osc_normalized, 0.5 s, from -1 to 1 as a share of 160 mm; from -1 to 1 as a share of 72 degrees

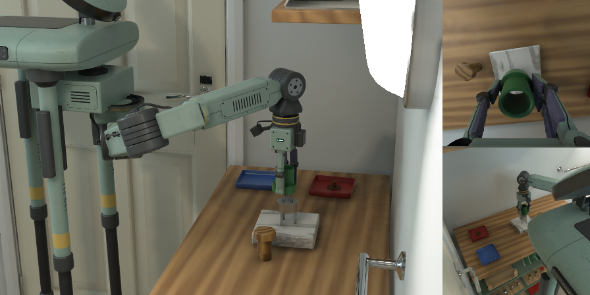R 677 -42 142, -1 0 -100, 5 100 0, 58. Base. Camera 1030 -1640 776, -29 90 -32, 95 30 -1

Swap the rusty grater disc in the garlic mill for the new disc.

[0.021, 0.010, -0.097, 0.000, 0.000, 0.000, 0.13, 0.000, 0.000, 0.000]
